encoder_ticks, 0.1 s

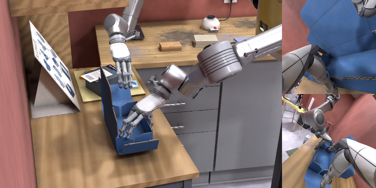R joints 94 55 -132 92 25 33 52, 638 -140 154, 3 24 -97, 9 97 24, 104, tips 9 -10 133, 25 110 136, 6 112 136, -11 113 132. L joints 79 27 -112 102 30 -89 145, 647 49 49, 25 6 -97, -84 -48 -24, 104, tips 8 13 132, 25 -115 133, 9 -137 125, -12 -125 124. Torso joints 863. Base. Camera 985 1333 911, -23 -85 -47, -96 27 -1
3121,2671,548,3096,2331,2421,2640,104,9,-10,133,25,110,136,6,112,136,-11,113,132,2943,2350,773,3214,2391,1037,3694,104,8,13,132,25,-115,133,9,-137,125,-12,-125,124,863,0,0,2048

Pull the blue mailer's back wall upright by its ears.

3121,2669,547,3093,2332,2423,2641,104,8,-10,133,25,112,135,6,113,135,-11,113,132,2938,2357,782,3209,2410,1068,3681,104,8,11,132,25,-114,133,7,-119,132,-11,-125,124,863,0,0,2048
